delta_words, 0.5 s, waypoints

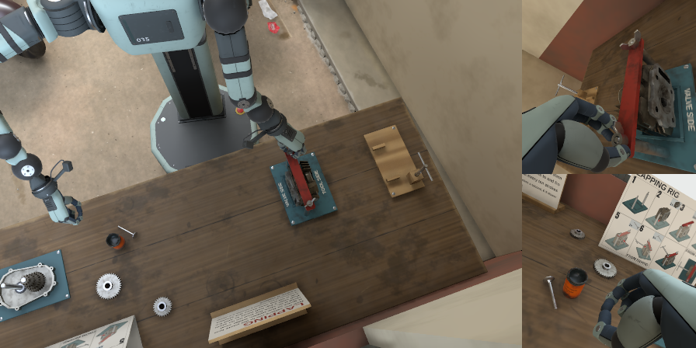R -536 1222 279, 37 93 5, 10 1 -99, 0, tips 14 33 90, 17 42 91, 6 37 57, -8 35 51. L 57 1189 450, 0 100 2, -91 -1 41, 15, tips 13 -25 105, 20 -53 106, 5 -53 105, -8 -34 55. Base. Camera 1335, -2 95 31, 100 2 0

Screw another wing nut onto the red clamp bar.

R right 1 tipaway 0t501503499i500498499m500500500r500500500 L right 1 down 1 near 1 cw 50 tipleft 1 close 5t499500500i500502499m500508500r500500500 B500500500
